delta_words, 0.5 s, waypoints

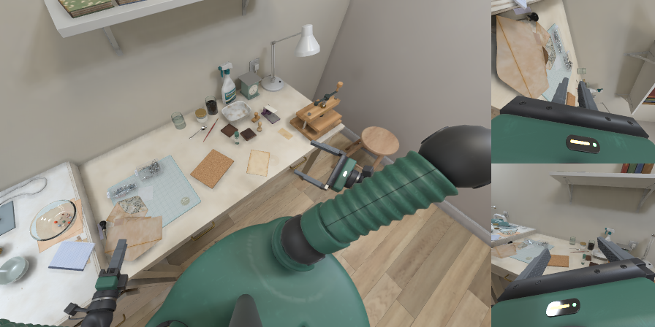R 211 542 349, -82 7 57, 52 -34 79, 110. L -439 713 88, -16 27 95, 30 -90 31, 24. Base. Camera 1639, 0 86 52, 100 0 0

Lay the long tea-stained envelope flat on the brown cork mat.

R right 0 tipaway 0 L left 17 down 68 near 68 tipnear 5 ccw 10 tipright 20
